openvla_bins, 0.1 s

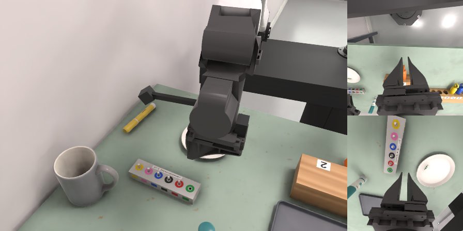R 36 74 550, -1 76 65, 33 -61 72, 14. L 428 -36 599, 2 75 66, 94 21 -26, 14. Camera 489, -3 -75 -66

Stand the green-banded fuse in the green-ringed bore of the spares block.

129 123 133 119 149 116 47 128 128 128 128 128 128 47
